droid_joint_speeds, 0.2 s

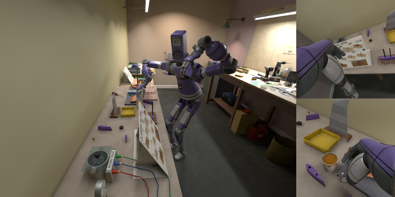R joints 125 61 -123 133 -150 56 -63, 460 -150 104, 9 35 -93, 97 -25 0, 34, tips 15 23 124, 24 71 126, 6 71 126, -10 40 66. L joints 57 113 12 109 113 -88 22, 348 379 475, 0 0 -100, -100 0 0, 96, tips 15 12 123, 21 -106 124, 4 -106 125, -13 -107 122. Torso joints 434. Base. Camera 1052 1067 698, -44 -79 -42, -87 49 1

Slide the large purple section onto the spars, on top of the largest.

[-0.16, 0.37, 0.16, 0.01, 0.19, -0.62, -1.00, 0.65, 0.000, 0.000, 0.000, 0.000, 0.000, 0.000, 0.000, 0.000, 0.000, 0.000, 0.000, 0.000, 0.00, 0.01, 0.01, -0.01, 0.01, 0.00, -0.01, 0.00, 0.000, 0.000, 0.000, 0.000, 0.000, 0.000, 0.000, 0.000, 0.000, 0.000, 0.000, 0.000, -0.004, 0.000, 0.000, 0.00]
